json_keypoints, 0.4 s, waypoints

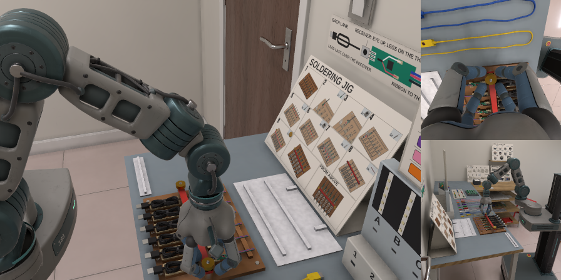R 477 -93 855, 0 0 -100, -77 64 0, 34, tips 0 -27 157, 27 0 157, 0 26 157, -27 0 157. Base. Camera 454 -601 1459, 5 84 -53, 100 -7 -2
{"arm": {"points": [477.2, -93.8, 975.4, 498.1, -110.6, 855.4, 456.2, -76.1, 855.5], "thumb": [0.0, -26.9, 157.3], "index": [26.6, 0.0, 157.5], "middle": [0.0, 26.5, 157.0], "ring": [-26.6, 0.0, 157.3]}, "base": [0.0, 0.0, 0.000]}

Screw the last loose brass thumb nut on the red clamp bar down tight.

{"arm": {"points": [477.6, -93.9, 976.0, 494.9, -108.0, 855.9, 460.0, -78.9, 856.1], "thumb": [0.0, -21.9, 157.3], "index": [21.6, 0.0, 157.5], "middle": [0.0, 22.5, 157.0], "ring": [-21.6, 0.0, 157.3]}, "base": [0.1, 0.0, 0.000]}
